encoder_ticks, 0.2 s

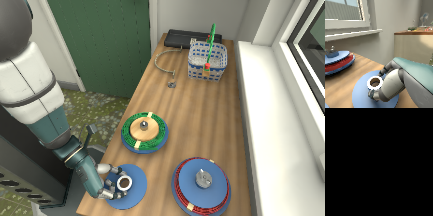R joints 43 100 106 -83 60, 376 -244 19, 72 4 -69, 6 -100 0, 24, tips 15 18 125, 16 72 125, 6 44 73. Torso joints 880. Camera 471 -427 552, 8 66 -75, 99 -10 1
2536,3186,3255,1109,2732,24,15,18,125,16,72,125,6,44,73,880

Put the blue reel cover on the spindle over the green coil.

2535,3186,3256,1109,2732,9,16,34,121,17,58,122,6,44,71,880
